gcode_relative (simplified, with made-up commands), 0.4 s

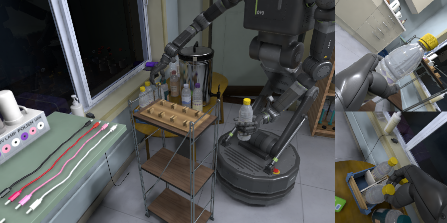R 379 -505 674, -3 -2 -100, 92 -38 -2, 22, tips 14 28 124, 24 64 125, 6 65 126, -10 43 56, -22 42 51. L 290 47 612, 74 -67 -1, -67 -74 -3, 27, tips 16 -21 124, 24 -75 128, 4 -51 115, -12 -51 117, -28 -91 108. Base. Camera 1127 658 1278, -49 -71 -51, -80 60 -6

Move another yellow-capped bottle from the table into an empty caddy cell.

T1 G91 G1 X-0.8 Y-0.3 Z-5.0 A0.0 B0.0 C0.0 S22.8
T1 M100 (thumb) -2.9 -33.4 13.1
T1 M100 (index) 2.7 20.0 7.0
T1 M100 (middle) 0.3 16.7 6.6
T2 G91 G1 X0.0 Y0.0 Z0.0 A0.0 B0.0 C0.0 S12.0
